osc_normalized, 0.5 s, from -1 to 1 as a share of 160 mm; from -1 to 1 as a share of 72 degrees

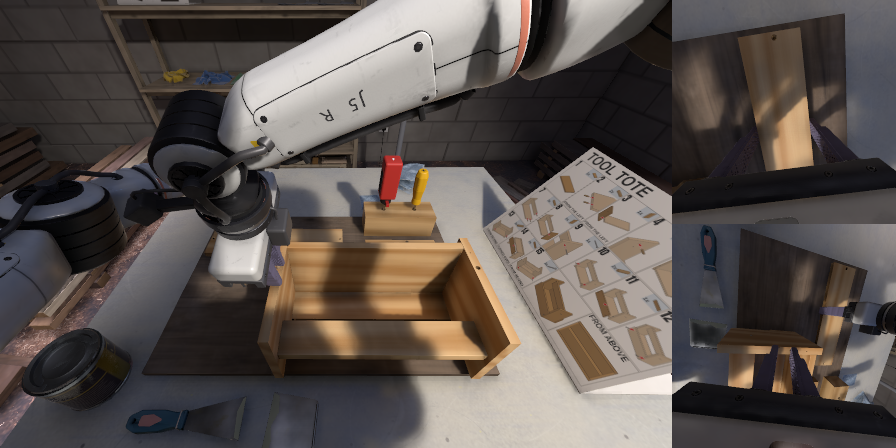R 403 99 196, 28 1 -96, 96 -1 28, 22. L 631 190 26, 1 0 -100, 100 0 1, 90. Base. Head 0 43. Camera 150 -1 532, 73 0 -68, 0 -100 0

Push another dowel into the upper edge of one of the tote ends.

[0.003, 0.001, -0.037, 0.000, 0.000, 0.000, 0.65, 0.000, 0.000, 0.000, 0.000, 0.000, 0.000, -0.24, 0.000, 0.000, 0.000, 0.000, 0.000]
